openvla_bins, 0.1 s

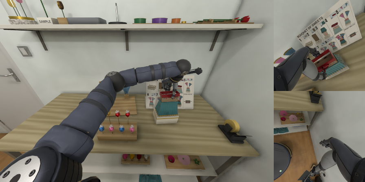R 472 379 150, -32 92 24, 69 5 72, 96, tips 15 -12 123, 21 106 124, 4 106 125, -13 107 122, -28 104 102. L 216 19 597, 3 89 45, 8 45 -89, 64, tips 16 -7 124, 24 -87 125, 6 -87 125, -10 -40 65, -21 -40 59. Base. Head 34 32. Camera 567, 0 -85 -52

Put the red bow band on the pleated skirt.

128 128 128 128 128 128 255 128 128 128 128 128 128 128 128 128 128 128 128 128 128 128 128 129 129 128 128 128 167 128 128 128 128 128 128 128 128 128 128 128 128 128 128 128 128 128 128 128 128
